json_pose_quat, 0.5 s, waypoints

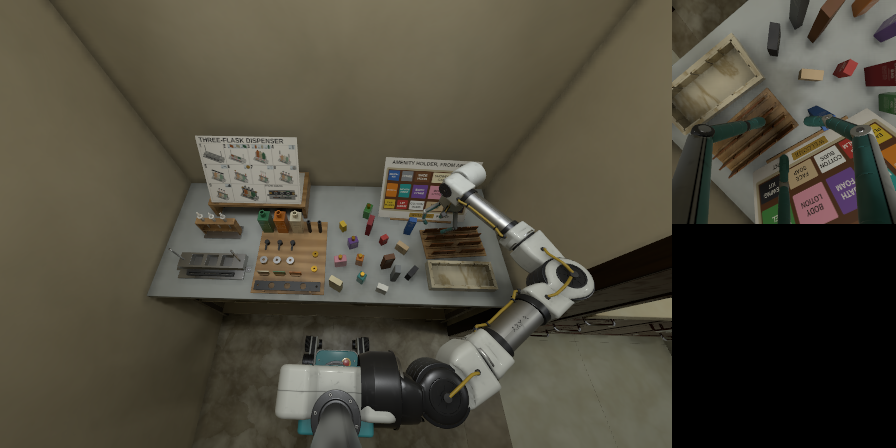R 596 -402 182, -1 1 -100, 90 43 0, 69, tips 0 -39 200, 36 20 200, -36 21 200. Base. Camera 54 -7 1099, 50 2 -87, 3 -100 -1
{"arm": {"position": [0.596, -0.402, 0.182], "rotation": [0.004, -0.534, -0.845, -0.002], "gripper": 0.069, "thumb": [0.000, -0.039, 0.200], "index": [0.036, 0.020, 0.200], "middle": [-0.036, 0.021, 0.200]}, "base": [0.000, 0.000, 0.000]}

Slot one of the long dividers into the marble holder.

{"arm": {"position": [0.618, -0.518, 0.093], "rotation": [0.001, -0.674, -0.739, 0.001], "gripper": 0.029, "thumb": [0.000, -0.021, 0.200], "index": [0.019, 0.011, 0.200], "middle": [-0.019, 0.011, 0.200]}, "base": [0.000, 0.001, 0.000]}
